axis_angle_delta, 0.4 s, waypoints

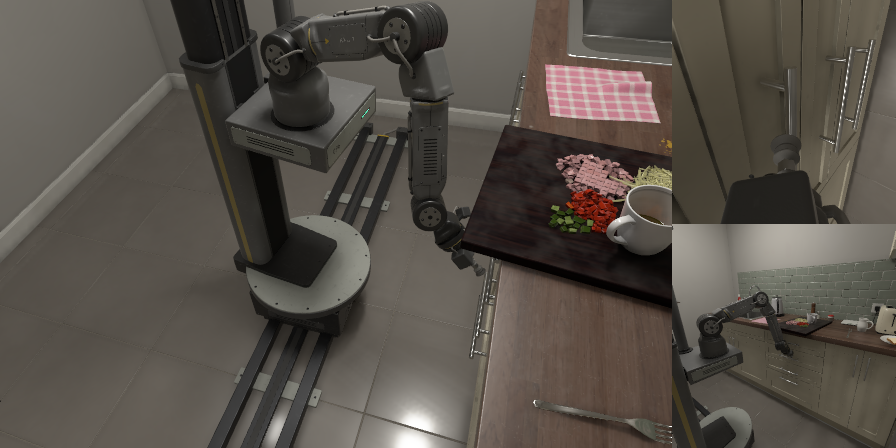R 591 -159 689, 66 3 -75, -70 -32 -63, 40. Base. Camera 676 -882 1583, -36 58 -73, 88 47 -6

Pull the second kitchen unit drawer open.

position: 2.3 0.5 -1.5; rotation: -0.80 -0.32 0.51 2.9
base: 0.0 0.0 0.0
